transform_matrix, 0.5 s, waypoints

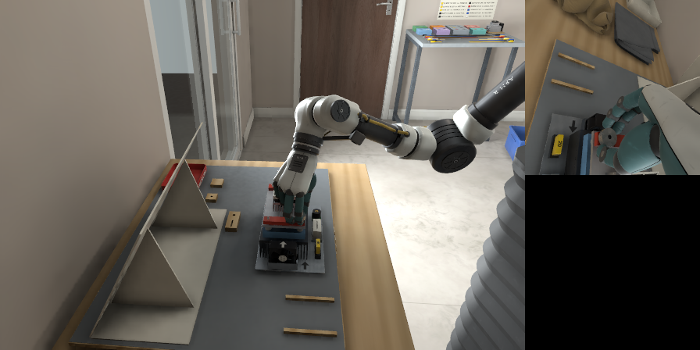R 506 -252 953, 0 0 -100, 63 78 0, 21, tips 16 28 125, 24 64 125, 6 65 125, -10 41 57, -22 41 52. Base. Camera 703 396 1466, -15 -84 -52, -98 19 -2
matrix: -0.775 0.632 -0.002 0.506 0.632 0.775 -0.004 -0.252 -0.001 -0.004 -1.000 0.953; gripper: 0.021; thumb: 0.016 0.028 0.125; index: 0.024 0.064 0.125; middle: 0.006 0.065 0.125; ring: -0.010 0.041 0.057; little: -0.022 0.041 0.052
base: 0.000 0.000 0.000

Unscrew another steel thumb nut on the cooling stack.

matrix: 0.067 0.998 -0.004 0.506 0.998 -0.067 0.004 -0.251 0.003 -0.004 -1.000 0.952; gripper: 0.022; index: 0.024 0.065 0.125; ring: -0.010 0.040 0.060; little: -0.022 0.041 0.054
